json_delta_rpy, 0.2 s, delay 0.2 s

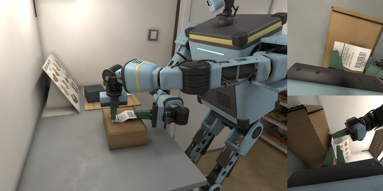R 474 -45 895, 93 -37 0, 1 2 100, 10. L 578 -67 889, -2 -17 -99, -99 12 0, 0. Base. Camera 770 657 1301, -39 -84 -38, -91 40 5

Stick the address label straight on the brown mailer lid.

{"left": {"position": {"x": 0.0, "y": 0.0, "z": 13.0}}}
